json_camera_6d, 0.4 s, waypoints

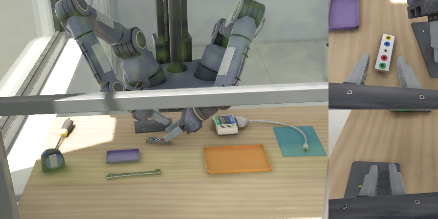R -1 38 1822, 79 45 42, 23 41 -88, 18. L 15 82 1713, -75 54 37, 12 -44 89, 45. Base. Camera 863, -5 -90 -44
{"right": {"position": [-0.001, 0.038, 1.822], "rotation": [0.572, -0.789, -0.223, 0.228, 0.415, -0.881], "gripper": 0.018}, "left": {"position": [0.015, 0.082, 1.713], "rotation": [-0.649, -0.714, -0.265, 0.122, -0.441, 0.889], "gripper": 0.045}, "base": [0.000, 0.000, 0.000]}

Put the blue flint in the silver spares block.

{"right": {"position": [0.000, 0.045, 1.826], "rotation": [0.572, -0.789, -0.223, 0.228, 0.415, -0.881], "gripper": 0.018}, "left": {"position": [0.011, 0.090, 1.717], "rotation": [-0.648, -0.714, -0.265, 0.122, -0.441, 0.889], "gripper": 0.045}, "base": [0.000, 0.000, 0.000]}
